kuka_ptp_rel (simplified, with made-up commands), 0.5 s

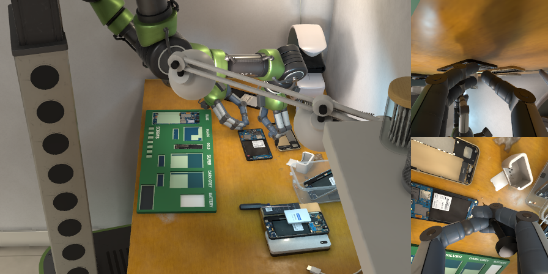R joints -10 3 74 29 -84 77, 445 -130 68, 4 -18 -98, 30 -94 18, 0, tips 0 4 125, 12 -1 128, -12 4 128. L joints -32 -12 59 -131 -27 26, 406 12 28, 48 -67 -57, 84 54 7, 4, tips 0 11 146, 12 -10 147, -12 -10 147. Torso joints 792. Base. Camera -116 -1398 1054, 23 78 -58, 96 -28 0

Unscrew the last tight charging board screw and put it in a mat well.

R: PTP_REL {A1 -1.83, A2 -3.54, A3 3.84, A4 -11.18, A5 24.94, A6 54.40}
L: GRIP(5.2)
